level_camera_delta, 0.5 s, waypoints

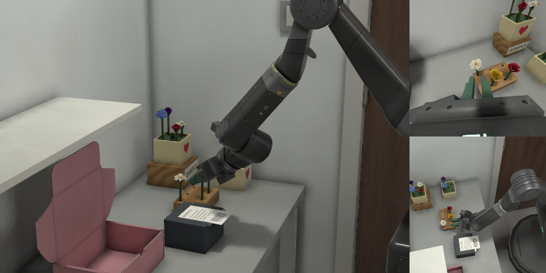R -25 645 1673, -61 60 52, 64 -1 77, 14. Camera 757, 0 30 95, 100 1 0

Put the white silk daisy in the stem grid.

R463531528501500501500
